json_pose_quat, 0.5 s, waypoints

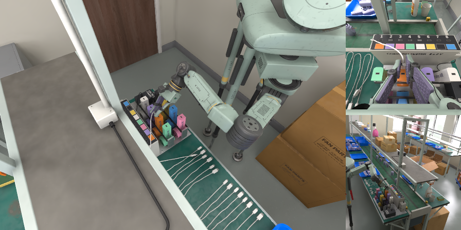R 322 -552 214, 46 -54 -70, -76 -65 0, 11. Base. Camera 831 -431 928, -57 -4 -82, -8 100 0
{"arm": {"position": [0.322, -0.552, 0.214], "rotation": [0.162, 0.839, -0.385, 0.350], "gripper": 0.011}, "base": [0.000, 0.000, 0.000]}

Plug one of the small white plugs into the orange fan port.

{"arm": {"position": [0.314, -0.542, 0.215], "rotation": [0.162, 0.837, -0.384, 0.354], "gripper": 0.000}}
